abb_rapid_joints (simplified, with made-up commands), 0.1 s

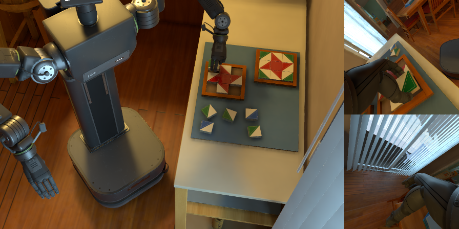R joints 16 127 -17 124 105 -39 29, 421 -380 387, 0 0 -100, 100 0 0, 81, tips 13 -10 103, 18 89 104, 3 90 105, -11 90 102, -24 88 86. L joints 95 127 -133 106 123 -43 -91, 181 474 63, 0 -1 -100, -74 68 -1, 46, tips 13 -9 104, 20 -67 106, 5 -68 105, -8 -36 47, -18 -35 43. Torso joints 742. Base. Camera 1101 -382 1677, -43 29 -85, 58 82 -1
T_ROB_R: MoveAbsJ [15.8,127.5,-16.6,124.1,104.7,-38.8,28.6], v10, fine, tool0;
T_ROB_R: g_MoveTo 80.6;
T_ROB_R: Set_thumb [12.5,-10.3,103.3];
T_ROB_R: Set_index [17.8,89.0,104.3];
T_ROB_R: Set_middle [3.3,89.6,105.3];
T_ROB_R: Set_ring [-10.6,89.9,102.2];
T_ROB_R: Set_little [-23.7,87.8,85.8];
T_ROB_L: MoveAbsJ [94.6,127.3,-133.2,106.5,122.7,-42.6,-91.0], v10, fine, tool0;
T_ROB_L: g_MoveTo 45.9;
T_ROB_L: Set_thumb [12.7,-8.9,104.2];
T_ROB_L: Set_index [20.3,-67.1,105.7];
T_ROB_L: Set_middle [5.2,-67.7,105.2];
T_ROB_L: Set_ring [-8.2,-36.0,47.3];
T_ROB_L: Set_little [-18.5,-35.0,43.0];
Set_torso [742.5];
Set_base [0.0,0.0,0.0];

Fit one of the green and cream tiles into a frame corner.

T_ROB_L: MoveAbsJ [97.4,124.9,-136.6,102.1,125.4,-45.2,-92.0], v200, fine, tool0;
T_ROB_L: g_MoveTo 31.3;
T_ROB_L: Set_thumb [12.8,-18.0,103.5];
T_ROB_L: Set_index [19.9,-61.8,105.3];
T_ROB_L: Set_middle [5.5,-63.5,104.5];
T_ROB_L: Set_ring [-8.3,-35.3,46.9];
T_ROB_L: Set_little [-18.2,-35.0,43.1];
